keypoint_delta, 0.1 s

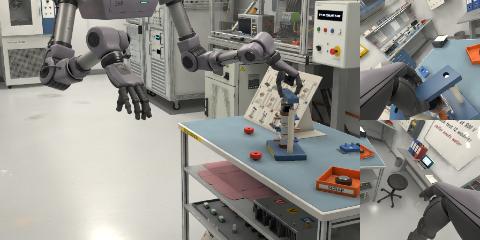R -140 344 1436, 0 100 0, 71 0 -71, 96, tips 15 -12 123, 26 105 124, 5 106 125, -16 106 122, -40 102 103. L 414 418 1989, 0 100 -2, -100 0 -1, 34, tips 15 -22 125, 23 -70 125, 5 -70 125, -12 -43 55, -28 -40 51. Base. Camera 657, 0 25 97, 100 1 0

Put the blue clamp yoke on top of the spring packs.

R501500500 L501502500515500501485500500t505461485i498521494m500519492r500501501l500500500 B500500500
